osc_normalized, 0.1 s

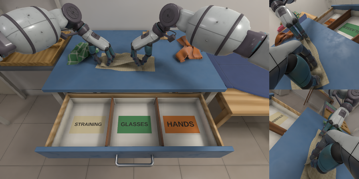R 779 -33 164, 1 0 -100, 11 99 0, 0, tips 20 52 151, 30 67 154, 6 63 152. L 814 172 140, 0 0 -100, 11 99 0, 30, tips 21 -33 153, 30 -83 154, 6 -83 154. Base. Head 0 50. Camera 230 0 599, 64 0 -77, 0 -100 0

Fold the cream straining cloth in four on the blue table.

[-0.006, -0.035, -0.003, 0.000, 0.000, 0.000, 1.00, 0.000, 0.000, 0.000, 0.000, 0.000, 0.000, 0.000, 0.000, 0.000, 0.000, 0.000, 0.000, 0.000, 0.000, 0.000, 0.49, 0.000, 0.000, 0.000, 0.000, 0.000, 0.000, 0.000, 0.000, 0.000, 0.000, 0.000, 0.000, 0.000, 0.000]
